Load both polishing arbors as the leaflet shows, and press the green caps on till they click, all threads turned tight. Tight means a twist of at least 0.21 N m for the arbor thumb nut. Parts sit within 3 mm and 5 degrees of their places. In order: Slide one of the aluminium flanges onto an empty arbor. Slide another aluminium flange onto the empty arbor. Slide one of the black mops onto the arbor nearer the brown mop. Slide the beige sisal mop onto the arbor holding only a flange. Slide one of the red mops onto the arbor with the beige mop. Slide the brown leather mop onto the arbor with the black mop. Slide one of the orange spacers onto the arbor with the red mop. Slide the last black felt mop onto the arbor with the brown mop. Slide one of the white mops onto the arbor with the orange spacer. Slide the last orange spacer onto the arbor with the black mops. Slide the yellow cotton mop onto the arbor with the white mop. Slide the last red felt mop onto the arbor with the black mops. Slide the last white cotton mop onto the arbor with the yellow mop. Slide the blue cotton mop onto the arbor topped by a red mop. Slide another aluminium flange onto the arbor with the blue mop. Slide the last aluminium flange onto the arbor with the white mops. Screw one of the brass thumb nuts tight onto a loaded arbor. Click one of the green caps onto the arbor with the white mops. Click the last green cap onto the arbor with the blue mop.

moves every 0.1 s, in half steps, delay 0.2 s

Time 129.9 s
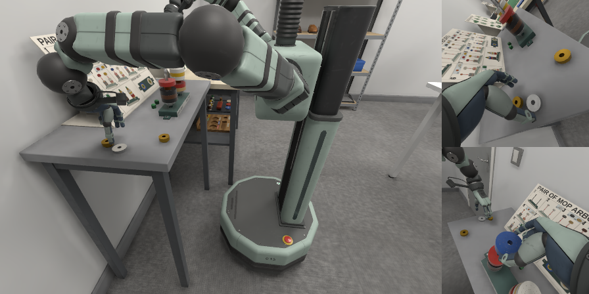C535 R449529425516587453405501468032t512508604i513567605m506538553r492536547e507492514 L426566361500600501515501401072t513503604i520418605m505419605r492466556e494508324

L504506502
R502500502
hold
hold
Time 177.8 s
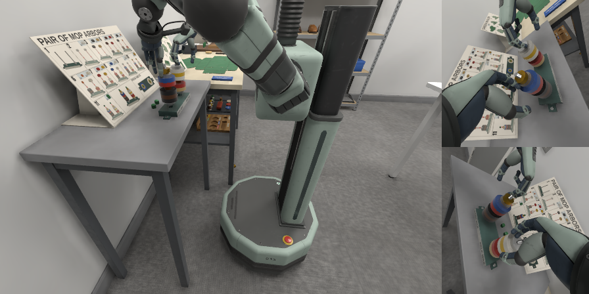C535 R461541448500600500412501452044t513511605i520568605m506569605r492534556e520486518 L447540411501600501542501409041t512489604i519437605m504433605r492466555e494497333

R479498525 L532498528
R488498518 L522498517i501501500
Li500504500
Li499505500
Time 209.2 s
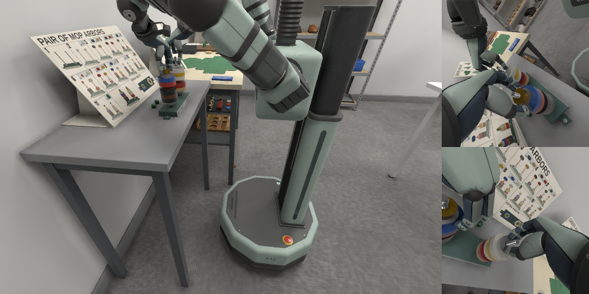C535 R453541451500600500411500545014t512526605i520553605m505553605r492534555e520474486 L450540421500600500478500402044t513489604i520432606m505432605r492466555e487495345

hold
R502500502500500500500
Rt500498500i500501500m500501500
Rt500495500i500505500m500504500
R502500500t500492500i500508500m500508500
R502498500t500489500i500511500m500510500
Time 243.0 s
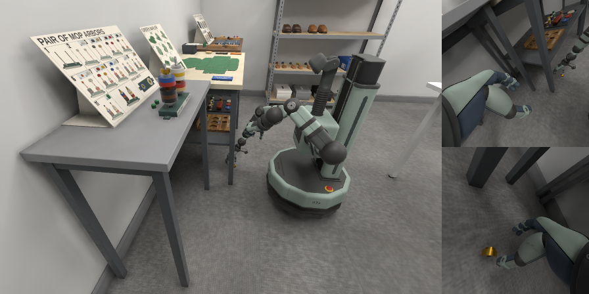C535 R521772578500600500409501458062t512502605i520577606m505576605r492534556e574662595 L539626452518594529585500447044t513489604i520432606m505432605r492466555e599607392

R497514494
R493504493
R491500491
R493500489
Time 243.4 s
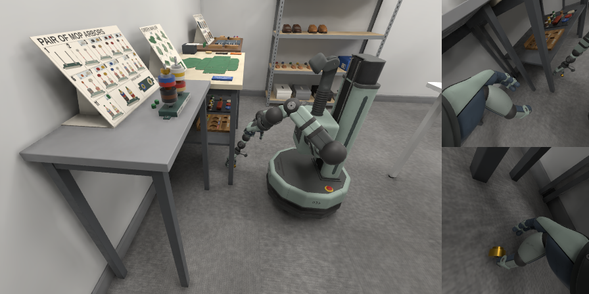C535 R521779577501600500409501458062t512502605i520577606m505576605r492534556e575669592 L539626452518594529585500447044t513489604i520432606m505432605r492466555e599607392

R493498491
R495496493
R498496496
hold
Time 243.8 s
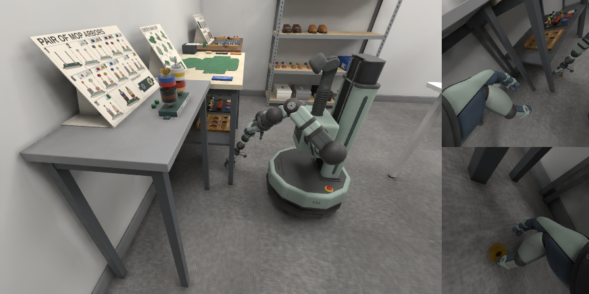C535 R519779575501600500409501458062t512502605i520577606m505576605r492534556e575670591 L539626452518594529585500447044t513489604i520432606m505432605r492466555e599607392

R500498500
hold
hold
R514498496t500502500i500498500m500497500
R528500495t500506500i500495500m500493500
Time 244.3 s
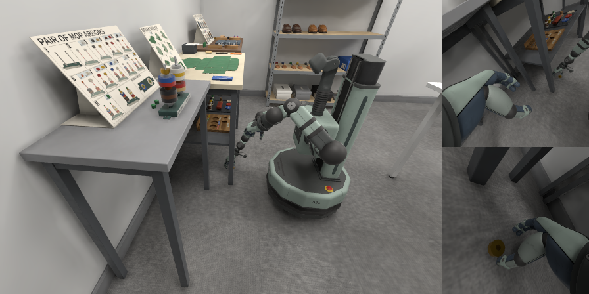C535 R518778574501600500409501458062t512502605i520577606m505576605r492534556e574670590 L539626452518594529585500447044t513489604i520432606m505432605r492466555e599607392

R526508497t500509500i500492500m500490500
R518516498t500511500i500490500m500489500
R510518497t500510500i500490500m500488500
R504514498t500510500i500489500m500488500
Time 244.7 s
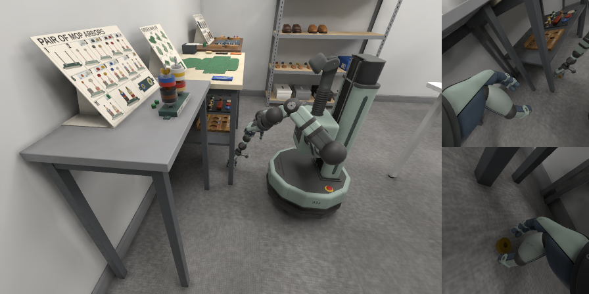C535 R523780573500600500409500458049t513508605i520571606m505569605r492534556e575669592 L539626452518594529585500447044t513489604i520432606m505432605r492466555e599607392

R500508500t500510500m500495500
Rt500503500i500494500m500495500
R500498500i500498499m500499499
Rt500503499i500497499m500496499r500500499
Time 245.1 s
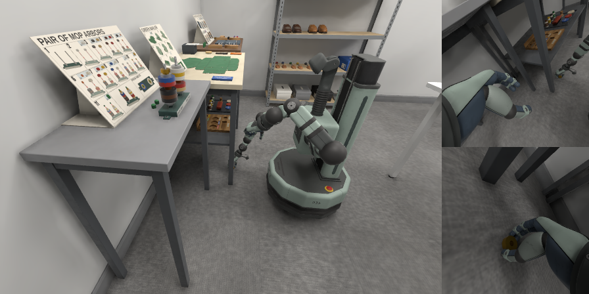C535 R524782573501600500409501458028t513518605i520559606m505558606r492534556e576672591 L539626452518594529585500447044t513489604i520432606m505432605r492466555e599607392

Rt501509498i500496499m500495498r500500497
hold
Rt500510498i499495499m500493498
Rr500500498
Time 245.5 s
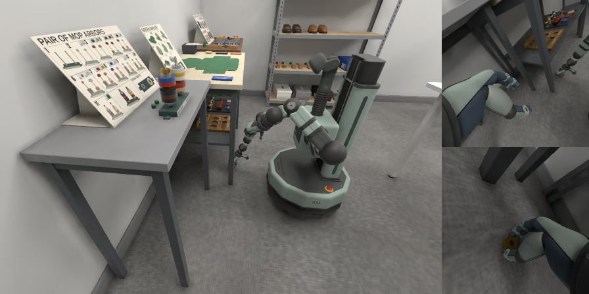C535 R524782573501600500409501458026t513519605i520557605m506557605r492534554e576672591 L539626452518594529585500447044t513489604i520432606m505432605r492466555e599607392

Ri499495499r500500498
Rt500510498r500500498
hold
Rr500500498
R500496500
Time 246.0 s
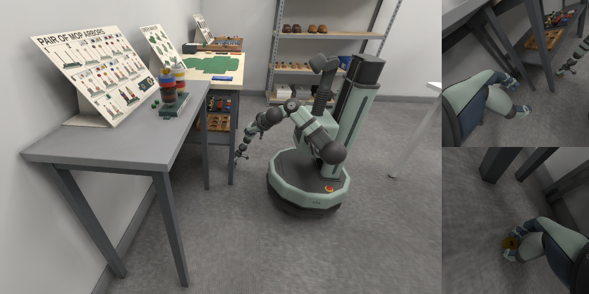C535 R524782573501600500409501458025t513519605i520556605m506556605r492534551e576672591 L539626452518594529585500447044t513489604i520432606m505432605r492466555e599607392

R500486500
R502474502r500501498
R509456505
R517438508
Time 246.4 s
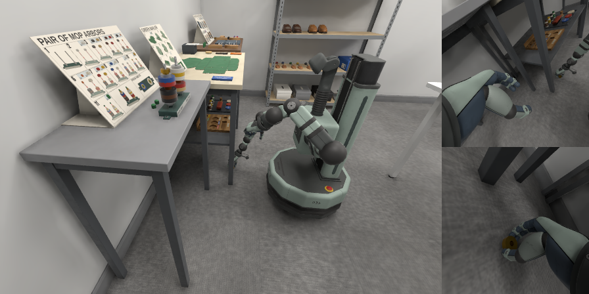C535 R523781573500600500409500458025t513519605i520556605m506556605r492534549e575671591 L539626452518594529585500447044t513489604i520432606m505432605r492466555e599607392

R528420515498500500500e504418550
R537410522t501510498r500501499e515410559
R544404529496500498500
R548402530
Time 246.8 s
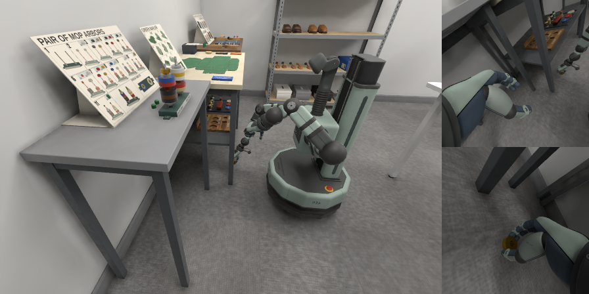C535 R528767576500600500409500458025t513519605i520556605m506556605r492535548e574657598 L539626452518594529585500447044t513489604i520432606m505432605r492466555e599607392

R546400533496500498500
R545400535494502497500
R543398535494502497500
R538398534494500497500
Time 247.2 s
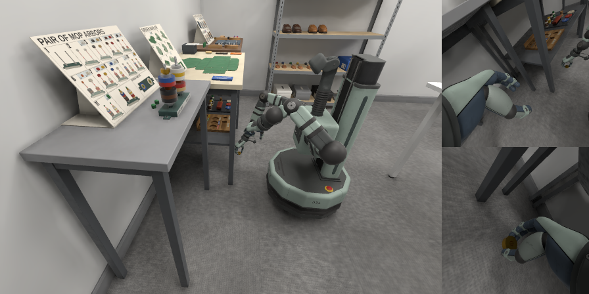C535 R538746582501600497409500458025t513519605i520556605m506556605r492536547e581636610 L539626452518594529585500447044t513489604i520432606m505432605r492466555e599607392

R534396530494500497500
R532394528494502497500
R527394527494502497500e580424510
R523392525493500495500
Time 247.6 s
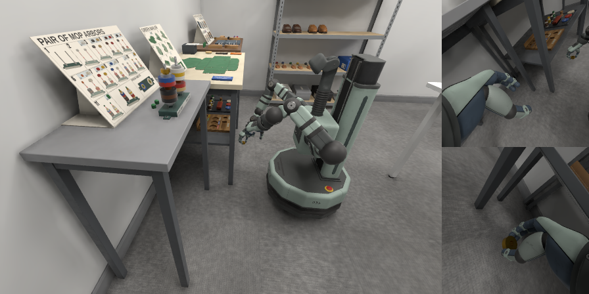C535 R545724589502600492409499460025t513519605i520556605m506556605r492536547e596618618 L539626453518594529585500447044t513489604i520432606m505432605r492466555e599607392

R521388522493500495500
R520386518494502497500
R518386514494502497500e562428462
R515388510494502497500e541422441
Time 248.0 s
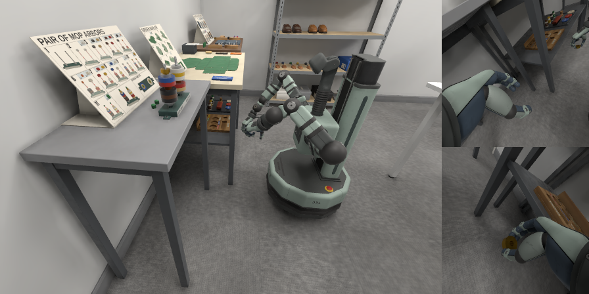C535 R550701593505599487408499460025t513519605i520556605m506556605r492536547e613601618 L539626453518594529585500447044t513489604i520432606m505432605r492466555e599607392

R515386504496502497500e525418420
R514386498496502497500e501416395
R515386492494502497500e483426379
R514388486494500497500e477444380
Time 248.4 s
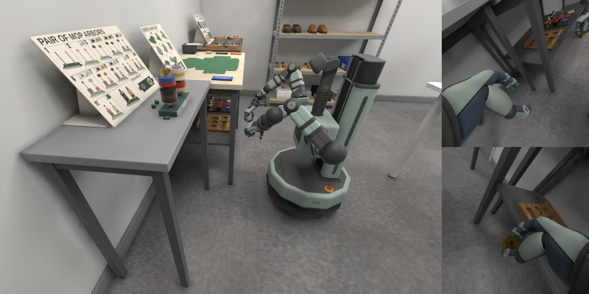C535 R553676594506598483407499462025t513519605i520556605m506556605r492536547e624585606 L539625453518594529585500447044t513489604i520432606m505432605r492466555e599607392

R516390480494500497500e481462394
R517392476494500497500e485474407
R519392472494500499500e488482417
R520398469496500498500e492490431
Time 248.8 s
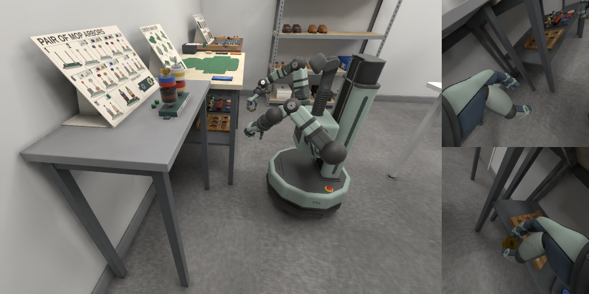C535 R557652591508597479407500463025t513519605i520556605m506556605r492536547e621572581 L539626453518594529585500447044t513489604i520432606m505432605r492466555e599607392

R520412469496500498500e495496444
R519432474e495498460
R514456482e497498476
R507474489e499500488
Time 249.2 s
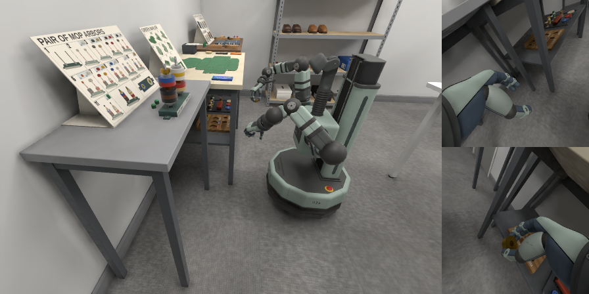C535 R560632584509597476407500464025t513519605i520556605m506556605r492536547e619569565 L539626452518594529585500447044t513489604i520432606m505432605r492466555e599607392

R503488496e498502496
Re498500500
hold
hold
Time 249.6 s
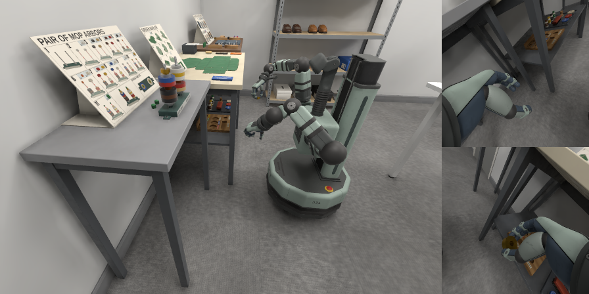C535 R562627582509597476407500464025t513519605i520556605m506556605r492536547e619569561 L539626452518594529585500447044t513489604i520432606m505432605r492466555e599607392

hold
R500498500 L502496502
R502492500 L502492502
R502486502e500488500 L502486500e500488500
R502480502e498478500 L500480500e500480498
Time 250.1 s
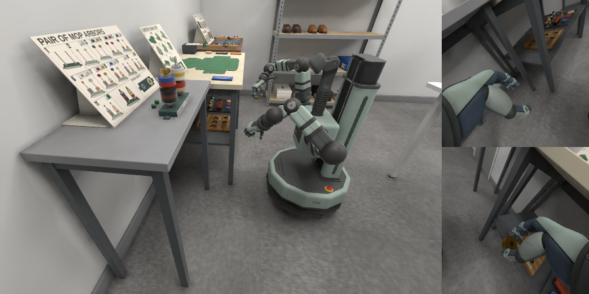C535 R562627582509597476407500463025t513519605i520556605m506556605r492536547e619569561 L539625453518594529585500447044t513489604i520432606m505432605r492466555e599607392

R500474500e496470500 L500472500e500472498
R500468500t499510498i500496499e498468500 L502468500e498468500
R502460500e498462500 L502460502e498462500
R502454502e500458500 L502456502e498458500
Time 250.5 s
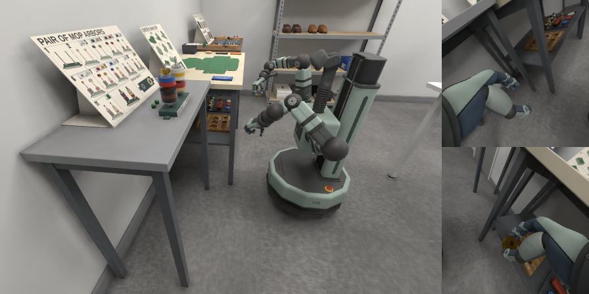C535 R562622582509597476407499463025t513519605i520556605m506556605r492536547e619565561 L539620452518594529585500447044t513489604i520432606m505432605r492466555e599603393

R502450502e502456502 L502450500e500452502
R502444500e504456503 L502444500e501448506
R502452500e502458502 L500450502e498454504
R502458502e498458502 L500456502e498458500
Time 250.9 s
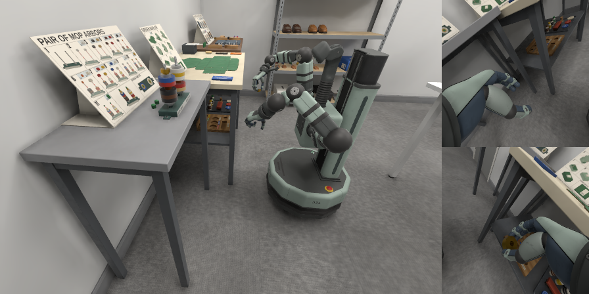C535 R562612582509597476407499464025t512519605i520556605m506556605r492536547e619556561 L539611452518594529585500447044t513489604i520432606m505432605r492466555e599594393

R500458502t502510498m499494498e498458502 L502458500e500458500
R502456502e500458502 L502456500e500458500
R502456500e500458500 L502456500e500458500
R502456500e498458500 L502454502e500456500
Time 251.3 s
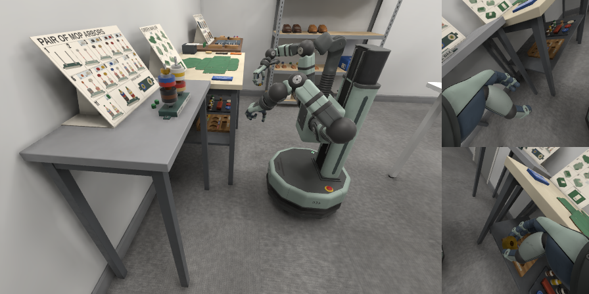C535 R562603582509597476407499463025t512519605i520556605m505556605r492536547e620547562 L539601452518594529585500447044t513489604i520432606m505432605r492466555e599584393

R500458500e498458500 L502458502e500458500
R502458502e498458500 L502456502e498458500
R502458502e498458500 L502458500e498458500
R502456502e500458500 L502454500e500456500
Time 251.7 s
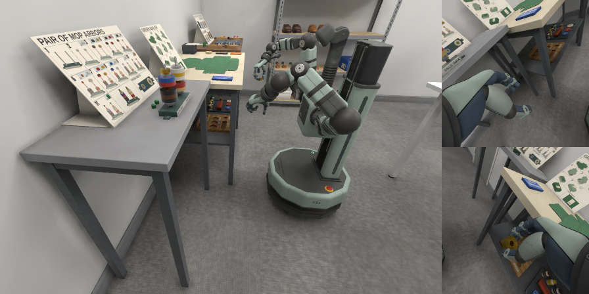C535 R562594582509597476407499463025t513519605i520556605m505556605r492536547e620538562 L539592453518594529585500447044t513489604i520432606m505432605r492466555e599575393

R502456500e500458500 L502458500e500458500
R502458500e498458500 L500458502e498458500
R502456502e498458500 L500456502e498458500
R500456502e498458502 L502454500e500456500
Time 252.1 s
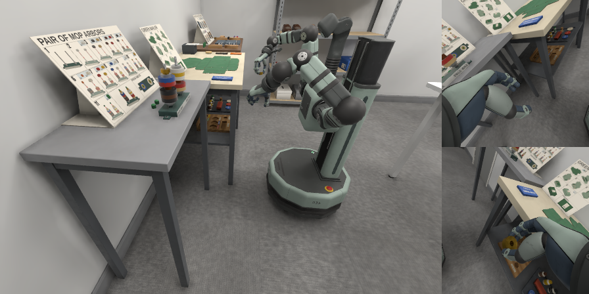C535 R562584582509597476407499463025t513519605i520556605m505556605r492536547e620529562 L539583452518594529585500447044t513489604i520432606m505432605r492466555e599566393

R502458502e500458502 L502458500e500458500
R502460500e500460500 L502460502e500460500
R502458500e498460500 L502460502e498460500
R502458500e498458500 L502458500e498460500
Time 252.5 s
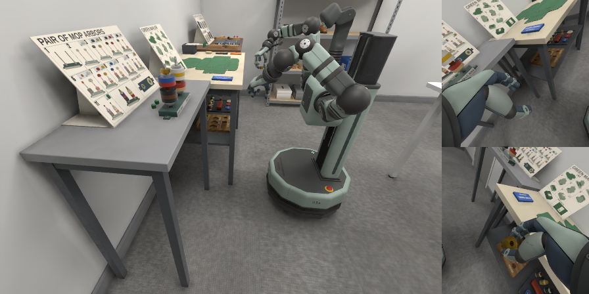C535 R562575582509597476407499463025t513519605i520556605m505556605r492536547e620520562 L539574452518594529585500447044t513489604i520432606m505432605r492466555e599557393

R502456502e498458500 L502456500e498458500
R502456502e498458500 L502456500e500456500
R502456502e500458502 L502454502e500456502
R502458500e500458500 L502456502e498458500
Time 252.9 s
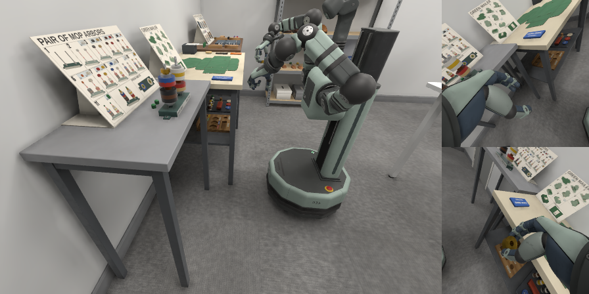C535 R562566582509597476407499463025t513519605i520556605m505556605r492536547e620511562 L539565452518594529585500447044t513489604i520432606m505432605r492466555e599548393

R502456500e500458500 L502456502e498458500
R502454500e498458500 L502456500e500456500
R502460502e498460500 L502460500e500458500
R502460502e498460502 L502458502e500460500
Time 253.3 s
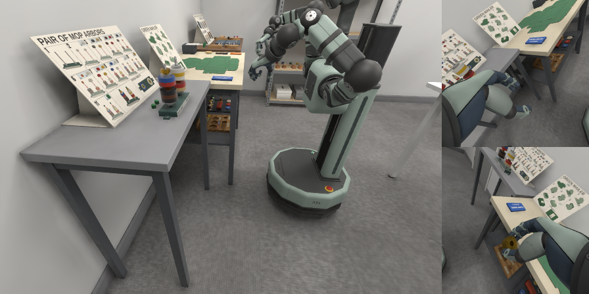C535 R562557582509597476407499463025t513519605i520556605m505556605r492536547e620502562 L539556452518594529585500447044t513489604i520432606m505432605r492466555e599539393

R502460502t500510498e498460502 L502458502e498460500
R502458502e498460500 L502458502e498460500
R502458502e498458500 L502456500e500458500
R502458500e498458500 L502458500e500458500
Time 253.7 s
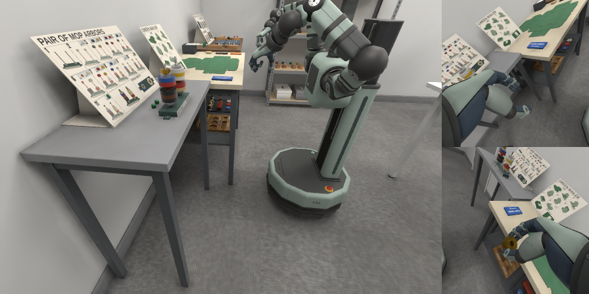C535 R562549582509597476407499463025t513519605i520556605m505556605r492536547e620493562 L539547453518594529585500447044t513489604i520432606m505432605r492466555e599530393

R502456500e500458500 L502456502e500456500
R502456500e500458502 L502456502e498458500
R502456502e498458502 L502456502e498458500
R502458502e498458500 L502458500e500458500
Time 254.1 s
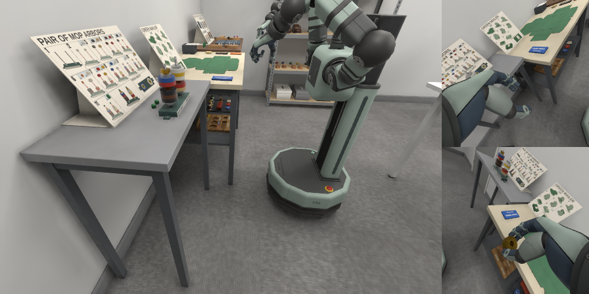C535 R562540582509597476407499463025t513519605i520556605m505556605r492536547e620484562 L539538452518594529585500447044t513489604i520432606m505432605r492466555e599521393

R502460502e496458500 L502460500e500460498
R502466500e494460499 L502466502e500464496
R502472500e494464499 L502472502e500470496
R502480502e496476500 L502480500e500480498
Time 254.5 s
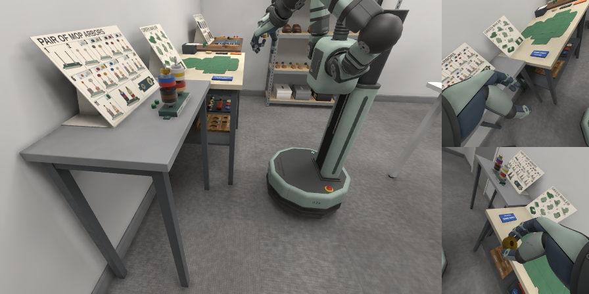C535 R562531582509597476407499463025t513519605i520556605m505556605r492536547e620475562 L539529452518594529585500447044t513489604i520432606m505432605r492466555e599512393

R502486502e498486500 L502486500e498486500
L502492502
hold
hold
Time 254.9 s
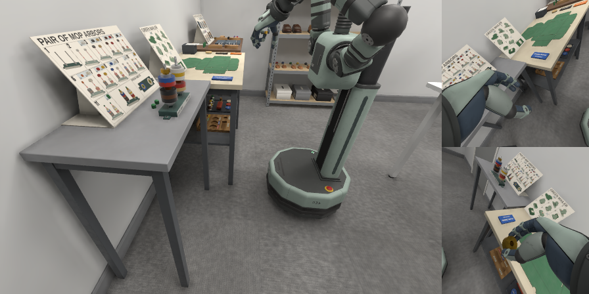C535 R562527582509597476407499464025t513519605i520556605m505556605r492536547e619469561 L539526452518594529585500447044t513489604i520432606m505432605r492466555e599508392

R502496500
hold
hold
R500500502
R494506503
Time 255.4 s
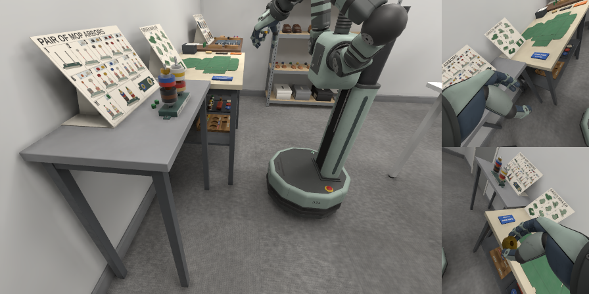C535 R562527582509597476407499463025t513519605i520556605m505556605r492536547e619469561 L539526452518594529585500447044t513489604i520432606m505432605r492466555e599507392

R488514503502498500500e495502511
R480522504e498502516
R474530503502496502500e498502520
R468538502504494503500e495502523
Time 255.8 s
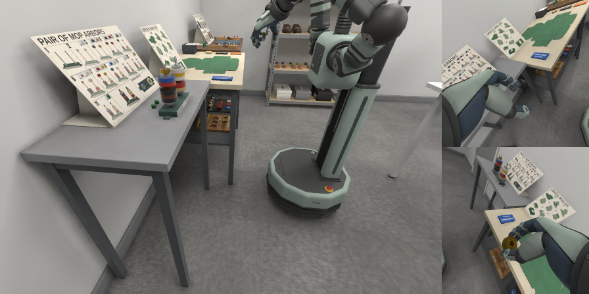C535 R559530582509597477407500463025t513519605i520556605m505556605r492536547e618469562 L539526452518594529585500447044t513489604i520432606m505432605r492466555e599507392

R464546498504494503500e493504529
R459552493504494502500e492506533
R456556487506490503500e493508541
R458554483507488505500e495510545
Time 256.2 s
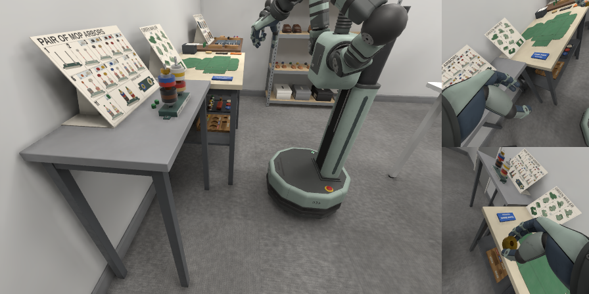C535 R552539582509597479409500459025t513519605i520556605m505556605r492536547e617470567 L539526452518594529585500447044t513489604i520432606m505432605r492466555e599507392

R459552477507488505500i499495499e496512551
R462548470508488503500e497516557
R466542466509488505500e497518561
R471530463507486505500e498524563
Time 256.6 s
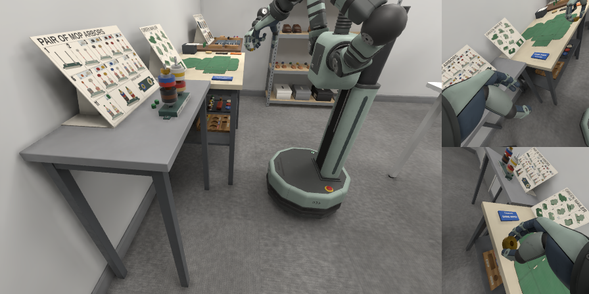C535 R542551578509598485413500451024t513519605i520556605m505556605r492536547e616472577 L539526453518594529585500447044t513489604i520432606m505432605r492466555e599507392

R476520465507486505500e498528563
R482508468507488505500e500532563
R488498471507488505500e501532560
R493490477507488505500e501534556
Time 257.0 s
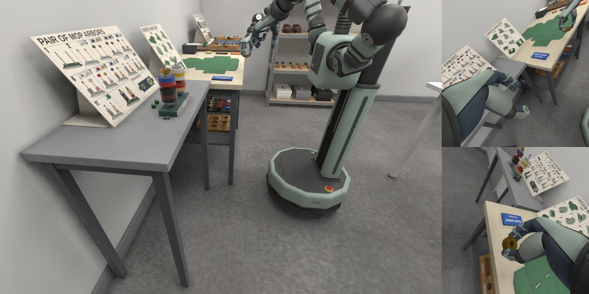C535 R536558570507599490418500442024t513519605i520556605m505556605r492536547e616477591 L539526452518594529585500447044t513489604i520432606m505432605r492466555e599507392

R498482484507490505500e500536552
R503478492507492505500e502534546
R506474497505494505500e503532540
R508474501504494503500e502530534
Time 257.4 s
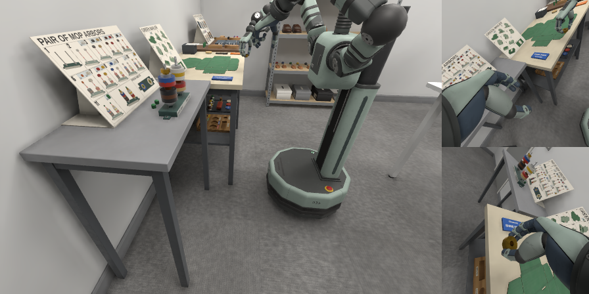C535 R534555566504600496424500436024t513519605i520556605m505556605r492536547e616484603 L539526452518594529585500447044t513489604i520432606m505432605r492466555e599507392

R509474505504494503500e501528528
R509476507e501522522
R511480507502498502500e502516518
R509486507e499512512
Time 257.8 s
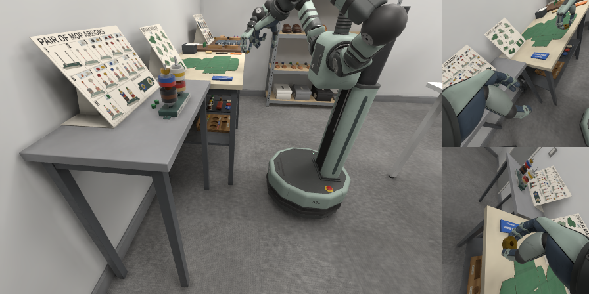C535 R535550567501600499426500432024t513519605i520556605m505556605r492536547e617491611 L539526453518594529585500447044t513489604i520432606m505432605r492466555e599507392

R507490505e499508506
hold
hold
hold
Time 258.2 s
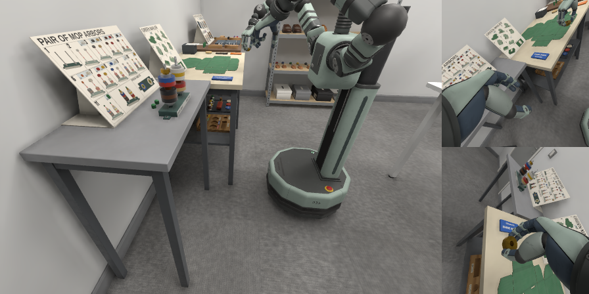C535 R536548568500600500427500432024t513519605i520556605m505556605r492536547e618494614 L539526453518594529585500447044t513489604i520432606m505432605r492466555e599507392

B502502500
B506507500
B512514500
B518522500
R497500494502500500500 B524528500
